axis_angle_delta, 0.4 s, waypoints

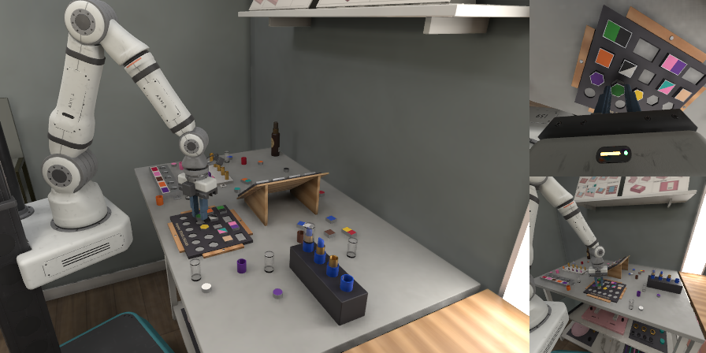R 312 -251 36, 0 0 -100, 20 -98 0, 23. Base. Camera -196 -1058 567, 63 66 -40, 72 -69 1

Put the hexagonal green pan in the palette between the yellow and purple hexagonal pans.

position: -0.1 -0.1 -0.4; rotation: 0.45 -0.20 -0.87 0.2; gripper: 1.9
base: 0.0 0.0 0.0
